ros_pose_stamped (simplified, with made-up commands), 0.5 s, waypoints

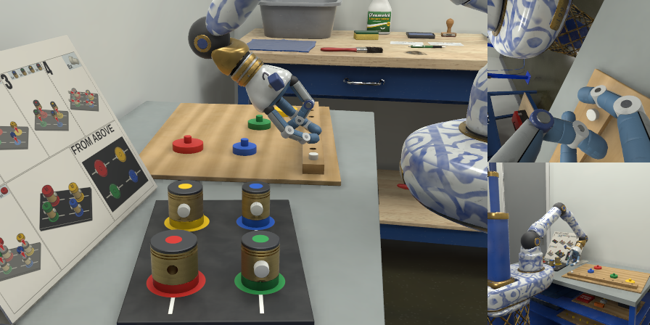R 376 -49 97, -78 -2 -62, 62 -9 -78, 31, tips 0 29 102, 18 10 147, -18 10 146. Base. Camera 313 980 399, 18 -92 -34, -98 -19 0
pose: {position: {x: 0.3757, y: -0.0488, z: 0.0968}, orientation: {x: -0.662, y: -0.612, z: 0.326, w: 0.285}}
gripper: {position: 0.0309}
thumb: {thumb_x: 0.0000, thumb_y: 0.0287, thumb_z: 0.1019}
index: {index_x: 0.0182, index_y: 0.0101, index_z: 0.1468}
middle: {middle_x: -0.0182, middle_y: 0.0102, middle_z: 0.1462}
base: {forward: 0.0000, left: 0.0000, turn_left: 0.000}

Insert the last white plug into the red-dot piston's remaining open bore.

pose: {position: {x: 0.3741, y: -0.0696, z: 0.0668}, orientation: {x: -0.632, y: -0.627, z: 0.324, w: 0.320}}
gripper: {position: 0.0311}
index: {index_x: 0.0185, index_y: 0.0099, index_z: 0.1468}
middle: {middle_x: -0.0183, middle_y: 0.0102, middle_z: 0.1461}
base: {forward: 0.0000, left: 0.0003, turn_left: 0.000}
